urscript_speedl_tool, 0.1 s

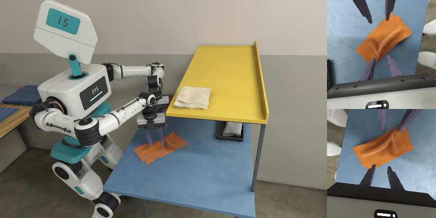R -100 749 907, 6 100 4, 100 -6 -7, 45. L -80 749 1050, 6 99 -13, -100 7 7, 44. Base. Camera 841, -4 52 85, 100 9 0

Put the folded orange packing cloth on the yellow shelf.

speedl(in_tool([-0.002, 0.043, 0.010, 0.08, 0.01, -0.54]), a=5) # right
rq_move(166) # right
speedl(in_tool([0.015, 0.033, 0.009, 0.04, -0.02, -0.54]), a=5) # left
rq_move(166) # left
set_base([0.000, 0.000, 0.00])
